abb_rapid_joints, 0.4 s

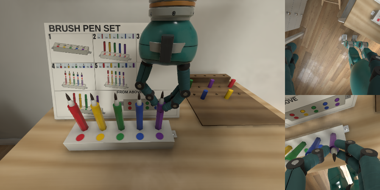R joints 74 57 -69 127 82 -88 -150, 335 -145 129, -1 -1 -100, -59 -81 1, 8, tips 0 -13 145, 12 12 146, -12 13 146. L joints 5 129 23 107 -47 94 -60, 313 358 418, 0 -1 -100, 1 -100 1, 126, tips 0 75 145, 12 -74 147, -12 -74 147. Torso joints 486. Base. Head -24 37. Camera 188 -35 278, 73 -33 -60, -41 -91 0
T_ROB_R: MoveAbsJ [74.0,57.4,-68.6,126.6,82.1,-88.5,-149.9], vmax, fine, tool0;
T_ROB_R: g_MoveTo 8.2;
T_ROB_R: Set_thumb [0.0,-12.9,144.8];
T_ROB_R: Set_index [11.5,11.7,145.9];
T_ROB_R: Set_middle [-11.5,13.1,146.4];
T_ROB_L: MoveAbsJ [5.5,129.3,22.5,107.4,-46.6,93.6,-60.4], vmax, fine, tool0;
T_ROB_L: g_MoveTo 126.1;
T_ROB_L: Set_thumb [0.0,75.1,145.5];
T_ROB_L: Set_index [11.5,-74.1,146.5];
T_ROB_L: Set_middle [-11.5,-74.1,146.5];
Set_torso [486.4];
Set_base [0.0,0.0,0.0];
Set_head [-24.0,36.6];

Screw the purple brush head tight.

T_ROB_R: MoveAbsJ [72.6,57.4,-67.2,126.7,81.3,-89.2,-107.5], vmax, fine, tool0;
T_ROB_R: g_MoveTo 0.0;
T_ROB_R: Set_thumb [0.0,2.7,138.2];
T_ROB_R: Set_index [11.5,1.3,141.5];
T_ROB_R: Set_middle [-11.5,0.5,140.9];
T_ROB_L: MoveAbsJ [5.6,129.2,22.5,107.4,-46.6,93.7,-60.4], vmax, fine, tool0;
Set_base [-0.1,-0.2,0.0];
